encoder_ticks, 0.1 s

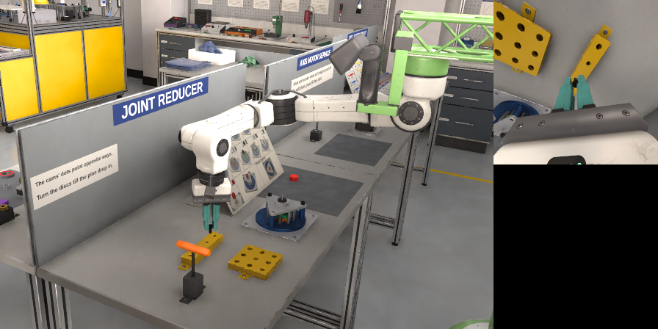R joints 5 83 -92 74 -96 86 -51, 795 318 936, 0 0 -100, 87 50 0, 12. Torso joints 432. Base. Camera 363 1418 1570, 27 -89 -36, -95 -31 4
2109,2993,1001,2887,952,3028,1464,12,432,0,0,2048

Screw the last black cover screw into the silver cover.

2193,3012,990,3026,967,3035,1237,0,432,0,0,2048
